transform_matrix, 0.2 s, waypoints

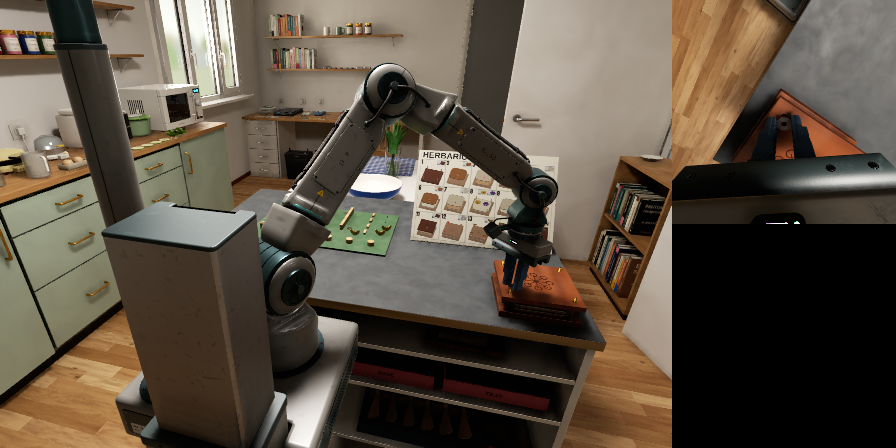R 343 -444 88, 0 0 -100, 76 65 0, 17. Base. Camera -451 -258 560, 87 25 -42, 27 -96 -1
matrix: -0.653 0.758 -0.002 0.343 0.758 0.653 -0.001 -0.444 0.000 -0.002 -1.000 0.088; gripper: 0.017
base: 0.000 0.000 0.000

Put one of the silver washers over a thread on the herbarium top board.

matrix: -0.653 0.758 -0.002 0.343 0.758 0.653 -0.001 -0.444 0.000 -0.002 -1.000 0.082; gripper: 0.010
